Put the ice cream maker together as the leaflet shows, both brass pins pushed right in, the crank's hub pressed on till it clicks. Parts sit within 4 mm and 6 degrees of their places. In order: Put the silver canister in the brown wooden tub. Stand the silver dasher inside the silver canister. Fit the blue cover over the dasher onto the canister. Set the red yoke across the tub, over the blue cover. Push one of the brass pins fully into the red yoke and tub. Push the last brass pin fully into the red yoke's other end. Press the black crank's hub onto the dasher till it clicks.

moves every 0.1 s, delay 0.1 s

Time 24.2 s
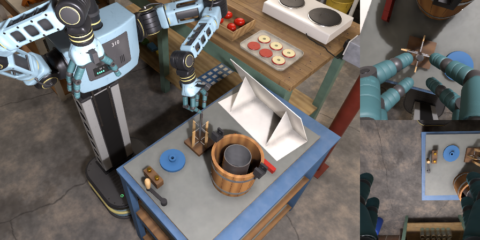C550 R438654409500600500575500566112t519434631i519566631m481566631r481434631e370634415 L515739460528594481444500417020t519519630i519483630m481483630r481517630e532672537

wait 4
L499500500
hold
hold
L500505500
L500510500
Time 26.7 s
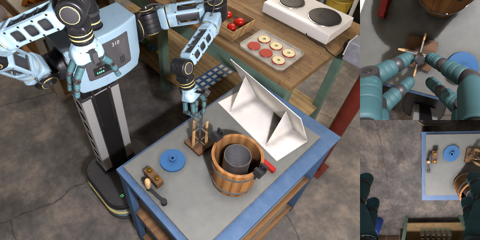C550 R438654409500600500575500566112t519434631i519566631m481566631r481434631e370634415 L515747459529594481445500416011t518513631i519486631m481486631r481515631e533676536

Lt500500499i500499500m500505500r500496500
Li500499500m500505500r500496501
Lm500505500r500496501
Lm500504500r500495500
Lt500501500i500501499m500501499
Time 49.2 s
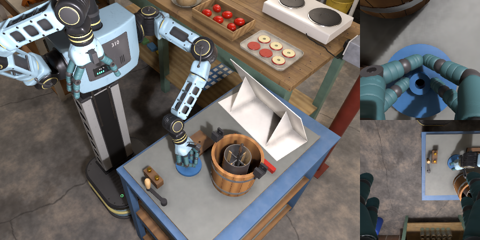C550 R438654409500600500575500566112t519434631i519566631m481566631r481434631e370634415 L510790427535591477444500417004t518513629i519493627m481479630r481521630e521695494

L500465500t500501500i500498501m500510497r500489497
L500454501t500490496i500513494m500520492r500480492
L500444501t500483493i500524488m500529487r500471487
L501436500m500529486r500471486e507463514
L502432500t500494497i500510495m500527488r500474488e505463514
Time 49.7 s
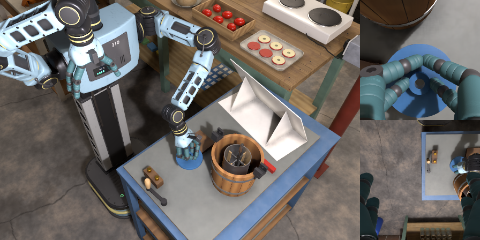C550 R438654409500600500575500566112t519434631i519566631m481566631r481434631e369634415 L510771426535591476444500417000t518509627i519498624m481480630r481519630e524684498

L503430499t500510505i500483507m500502501r500499501e504463516
L505430499t500511505m500503502r500498502e502465516
L508430498m500504501
L511430497t500504501m500505500
L515431496i500497501m500506499r500495499
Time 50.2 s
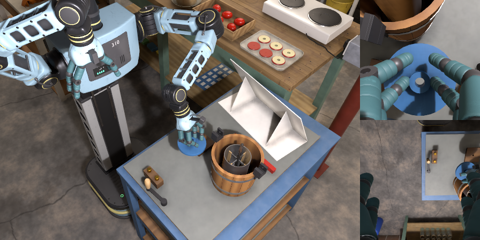C550 R438654409500600500575500566112t519434631i519566631m481566631r481434631e369634415 L513743426535591476444500417020t518519631i519482631m481479632r481521633e525670505

L521434494i500499500m500506499r500494499
L529441492t500499500i500501500m500507498r500493498
L537451489
L545464486m500508498r500492498
L554478483m500508497r500492497
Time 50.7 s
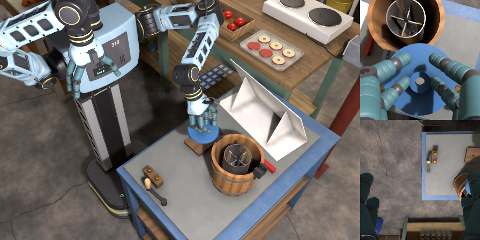C550 R438654409500600500575500566112t519434631i519566631m481566631r481434631e369634415 L525721422535591477444500417020t518518631i519482631m481479632r481521633e524664508

L559492482
L561504481m500509497r500491497
L557512483m500509497r500491497
L550517485r500490497
L540517488m500510496r500490496
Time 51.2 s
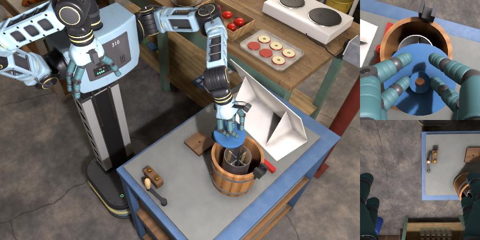C550 R438654409500600500575500566112t519434631i519566631m481566631r481434631e369634415 L548721414534591477444500417019t518518631i519482631m481480632r481521632e524670503

L531514491r500489496
L520513494m500511496
L511513498r500489496
L504511500m500512496
L501508501r500488496
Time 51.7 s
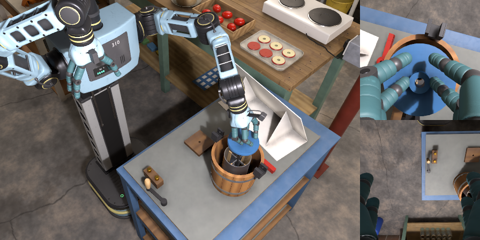C550 R438654409500600500575500566112t519434631i519566631m481566631r481434631e369634415 L557727411535591477444500417019t518518631i519482631m481479631r481520631e523674499

Lm500513496
hold
Lm500514495r500487496
hold
Lm500515495
Lr500486496
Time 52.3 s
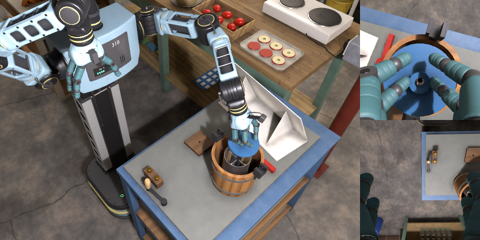C550 R438654409500600500575500566112t519434631i519566631m481566631r481434631e369634415 L557728411535591477444500417019t518518631i519482631m481480631r481520631e523675499

L498498502m500515495
Lm500516495r500485495
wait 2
Lm500517494r500484495
hold
Lr500483494
Lm500518494
L498502501500500501500
L498504502r500482494
L498508502m500519493
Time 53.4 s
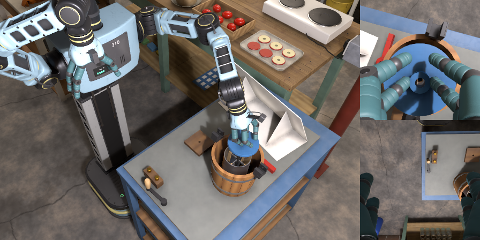C550 R438654409500600500575500566112t519434631i519566631m481566631r481434631e369634415 L557728411535591477444500417019t518518631i519482631m481480632r481520632e523675499

L499510502500500501500
L499515502r500481493
L498519502
L496525502m500520493e500508498
L495528502r500480493e500509497
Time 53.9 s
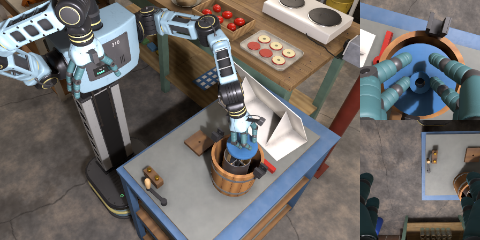C550 R438654409500600500575500566112t519434631i519566631m481566631r481434631e369634415 L557734411534591477444499417019t518518631i519482631m481480632r481520632e524677499

L494528502m500520492r500480492
L495527502r500479492
L496522501m500521492
L498518501
L498515501r500478492
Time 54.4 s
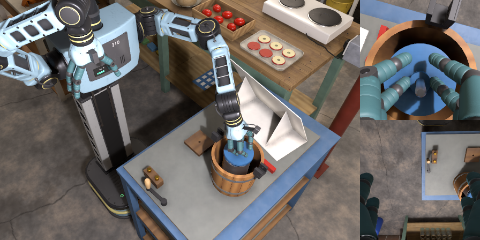C550 R438654409500600500575500566112t519434631i519566631m481566631r481434631e369634415 L555745412534591477444500417019t518518631i519482631m481480632r481520632e524681499

L499513502m500521491r500478491
L499508502m500522491
Lr500478491
Lr500477491
hold
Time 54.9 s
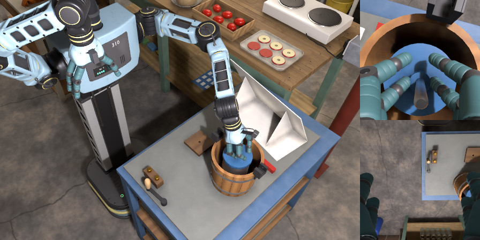C550 R438654409500600500575500566112t519434631i519566631m481566631r481434631e369634415 L555749412534591477444499417019t518518631i519482631m481480632r481520632e524682498

Lm500523490
Lr500476490
Lt501511500i500489500m500512493r500487493
Lm500510493r500489493
Lt500509500i500490500m500508494r500491494
Lm500507495r500492495
Lm500506497r500494497
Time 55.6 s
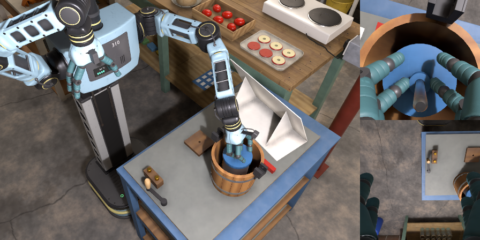C550 R438654409500600500575500566112t519434631i519566631m481566631r481434631e369634415 L555750412533591477444499417040t518529631i519472631m481479629r481520629e524683498

Lm500504498r500496498
L499494501m500503499r500497499
L499486501m500502500r500498500
L499476501m500500501r500499500
L499467501m500499501r500501501
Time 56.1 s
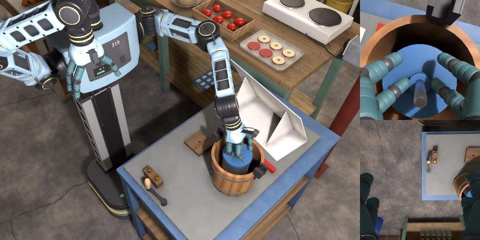C550 R438654409500600500575500566112t519434631i519566631m481566631r481434631e369634415 L555746412534591477444499417041t518529631i519471631m481478629r481521629e524681499

L499460501m500498501r500502501
L499458502m500495502r500506502
L501458505500501500500m500494502r500507502
L504463512m500494501
L508469523501502502500
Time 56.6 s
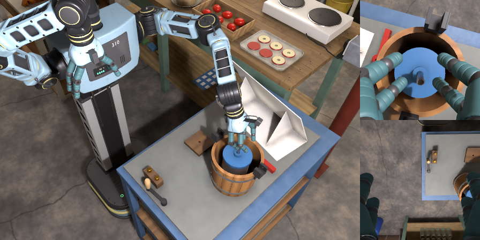C550 R438654409500600500575500566112t519434631i519566631m481566631r481434631e369634415 L555732412533591477444499417041t518529631i519471631m481474631r481526631e524676500

L513475535502504502500r500502500
L518484547503505503500
L521493557503506504500
L522506560503506504500e515502550
L522519559504506505500
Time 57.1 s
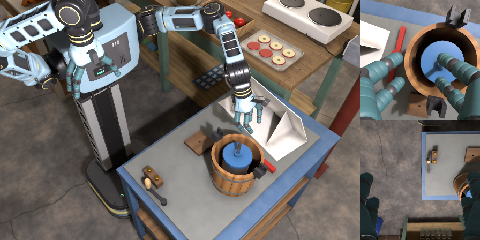C550 R438654409500600500575500566112t519434631i519566631m481566631r481434631e369634415 L561724428529593477439499421041t518529631i519471631m481471631r481529631e529672514

L519534553504507505500
L516546545505507505500
L512556536505508504500
L509562527505508504500
L506565520504507504500
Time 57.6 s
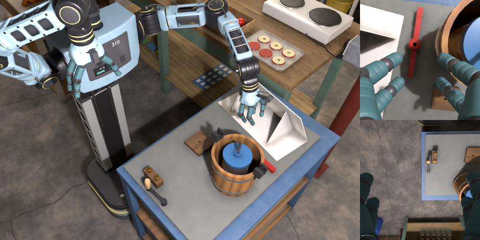C550 R438654409500600500575500566112t519434631i519566631m481566631r481434631e369634415 L569743448520596481430500428041t518529631i519471631m481471631r481529631e533680531

L504567514504507504500
L502567510504507504500
L501566507504507503500e499525482
L500560504503506502500e498525480
L499553502503504502500e496523480
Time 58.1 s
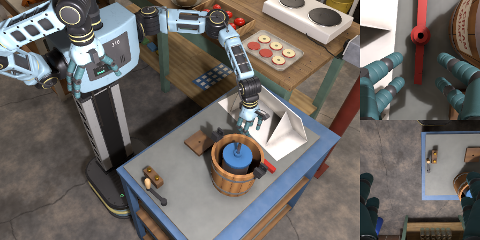C550 R438654409500600500575500566112t519434631i519566631m481566631r481434631e369634415 L571771452513598485424500435041t518529631i519471631m481471631r481529631e534690527

L499543501502503501500e496521482
L499532501501502501500
L499521501501502500500
hold
hold
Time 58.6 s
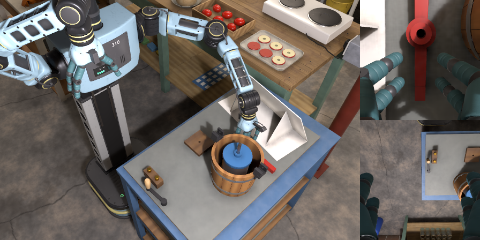C550 R438654409500600500575500566112t519434631i519566631m481566631r481434631e369634415 L571784453511599487422500438041t518529631i519471631m481471631r481529631e532696522

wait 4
L499499500
hold
hold
hold
L499506500t500495500i500505500m500505500r500495500
L499513500499500500500
L499518500t500499500i500501500m500502500r500499500
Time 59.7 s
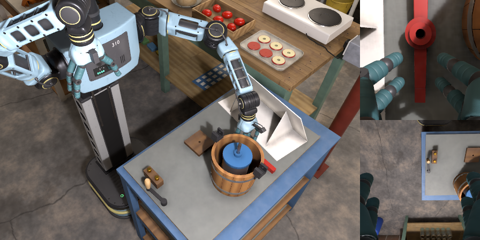C550 R438654409500600500575500566112t519434631i519566631m481566631r481434631e369634415 L571785452511599487421500438040t518528631i519472631m481471631r481528631e532697521

L499520500t500494498i500509498m500509498r500491498
L499519500500499500500t500499500i500501500m500501500r500499500
L498517501
L498511501m500498501
hold
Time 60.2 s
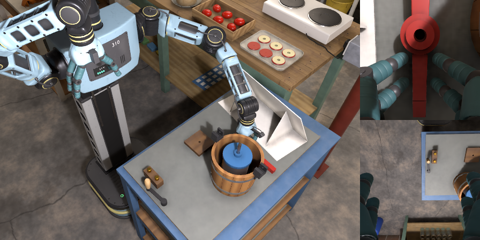C550 R438654409500600500575500566112t519434631i519566631m481566631r481434631e369634415 L571793452510599486422500438030t518524631i519477631m481477631r481523631e531702518

hold
hold
L499499500
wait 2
Lt500489500i500511500m500511500r500489500
Lt500493498i500510497m500510497r500491497
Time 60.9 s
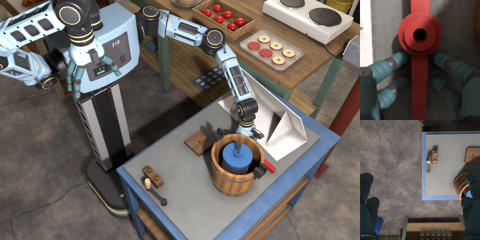C550 R438654409500600500575500566112t519434631i519566631m481566631r481434631e369634415 L570794452511599486422500438028t518522631i519477631m481478631r481523631e531702518

Lt500496500i500504500m500504500r500496500
Lt500495500i500502500r500496500
Lt500495498i500507498m500507498r500493498
Lt500485493i500522490m500523490r500478490
Lt500478488i500535480m500535480r500468481
Lt500477488i500535478m500535479r500467479
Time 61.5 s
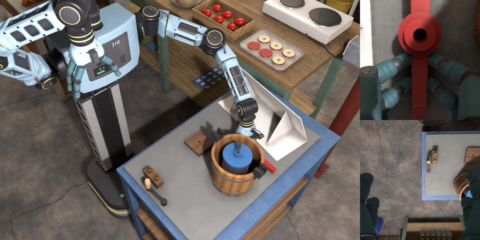C550 R438654409500600500575500566112t519434631i519566631m481566631r481434631e369634415 L570794452511599487422500438013t518514630i519485630m481485630r481514630e531702518

L499494501
L499486501i500534479
L499474501
L499462500
L498450500
L497438500
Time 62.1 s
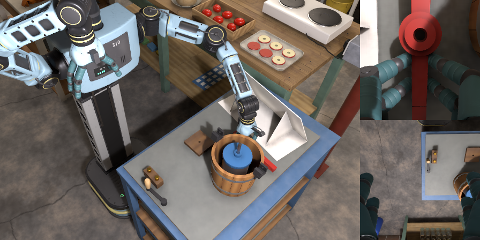C550 R438654409500600500575500566112t519434631i519566631m481566631r481434631e369634415 L571789452510599487422500438013t518514630i519485630m481485630r481514630e532699520

L497430499
L497427498499499499500e503468512
L496426497e502469509
L495426496e500470507
L493426494499499500500
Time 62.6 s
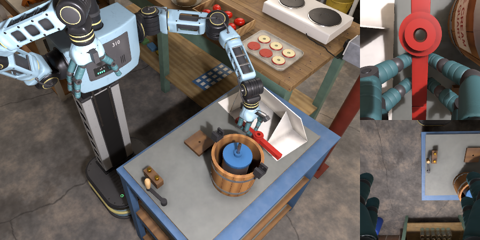C550 R438654409500600500575500566112t519434631i519566631m481566631r481434631e369633415 L570760452511599487422500437013t518514630i519485630m481485630r481514629e534684527

L491426491
L487429487
L483432482500499499500
L477441476
L472452471499499499500
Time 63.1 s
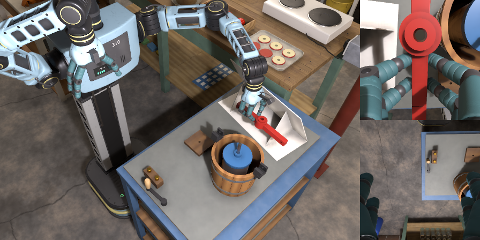C550 R438654409500600500575500566112t519434631i519566631m481566631r481434631e369633415 L566732447510599487423500436013t518514630i519485630m481485630r481514629e532675525

L466468465499499500500
L462484460
L461499458499499499500e489496463
L462509460499499499500e488499465
L467513467e490503469
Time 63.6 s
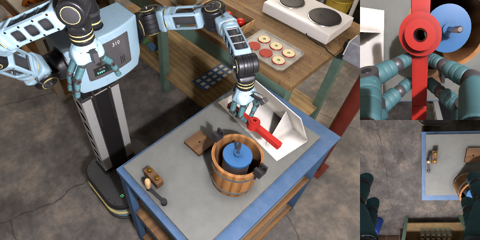C550 R438654409500600500575500566112t519434631i519566631m481566631r481434631e369634415 L553724431511599488424500435013t518514630i519485630m481485630r481514629e528671512

L474513474e491504475
L482511483e494504482
L489511491
L494508497
L497504500
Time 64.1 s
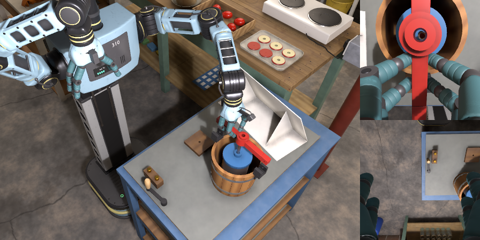C550 R438654409500600500575500566112t519434631i519566631m481566631r481434631e369633415 L544730422511599488424500434013t518514630i519485630m481485630r481514629e526673505

L498500501
hold
hold
hold
L498499502498499497500
L498502502497499496500
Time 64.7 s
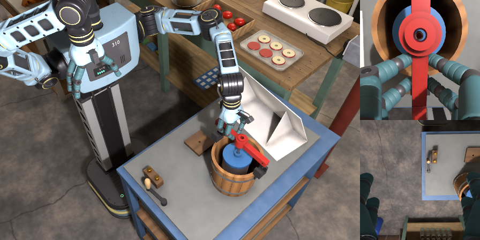C550 R438654409500600500575500566112t519434631i519566631m481566631r481434631e369633415 L544731422511599487424500434013t518514630i519485630m481485630r481514629e526673505

L498504503497499496500
L498507503
L499509502t500479489i500534478r500468481
L499511501
L499513500499500499500
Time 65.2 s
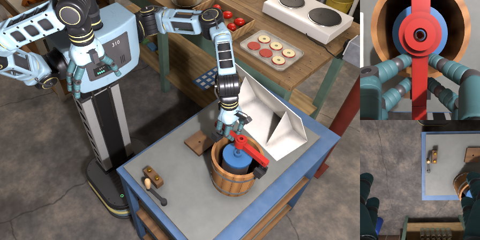C550 R438654409500600500575500566112t519434631i519566631m481566631r481434631e369633415 L544734422514598485425501434013t518514630i519485630m481485630r481514629e527674507

L499515500
L499514500
L499512501
L498511501
L498511501
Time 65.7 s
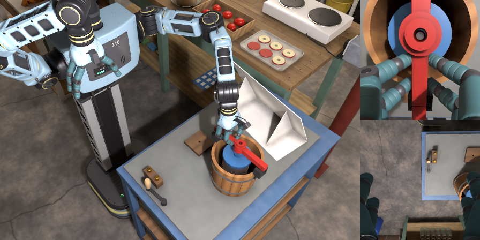C550 R438654409500600500575500566112t519434631i519566631m481566631r481434631e369633415 L544742422514598485425501434013t518514630i519485630m481485630r481514630e527677506

L498512501
L499512501
L499508501
hold
hold
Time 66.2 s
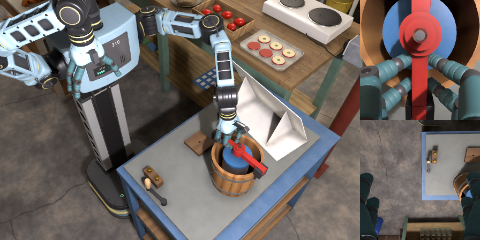C550 R438654409500600500575500566112t519434631i519566631m481566631r481434631e369633415 L544747422514598485425501434013t518514630i519485630m481485630r481514630e527679506

L498499502499500499500
hold
hold
hold
L499500501500500500500t500489496i500519491m500519492r500483493
Lt500499500i500499500m500500501r500500501
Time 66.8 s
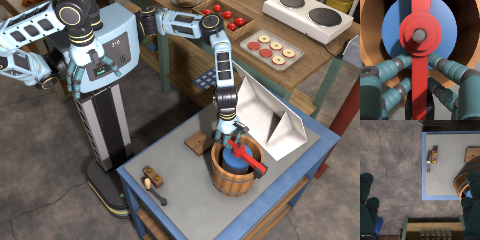C550 R438654409500600500575500566112t519434631i519566631m481566631r481434631e369633415 L544747422514598485425501434013t518515630i519485630m481485630r481514630e527679506

Lt500502500i500498500m500498500r500502500
Lt500504500i500496500m500496500r500504500
Lt500506500i500494500m500494500r500506500
Lt500507500i500493500m500493500r500507500
Li500495500m500495500
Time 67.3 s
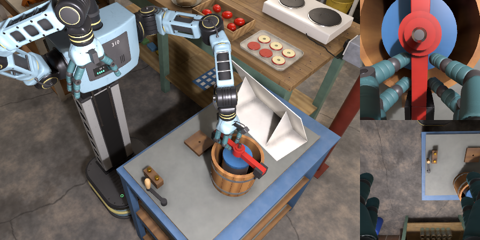C550 R438654409500600500575500566112t519434631i519566631m481566631r481434631e369633415 L544747422514598485425501434026t518521630i519478631m481478631r481521630e527680505

Lt500503500r500503500
L499494501t500501501r500502501
L500486501r500501501
L499476501499501499500
L498467501498502498500
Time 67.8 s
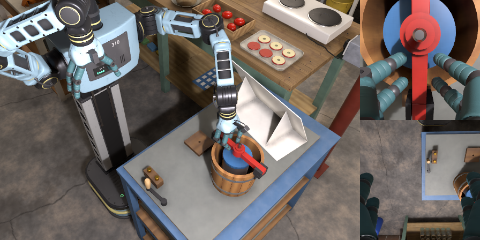C550 R438654409500600500575500566112t519434631i519566631m481566631r481434631e369633415 L544745422514598485425501434032t518524631i519476631m481476631r481524631e527679506

L492465501496504497500
L483467500494507495500i500500501
L471477499492510494500
L461489499490513493500e503489516
L454502499488514492500
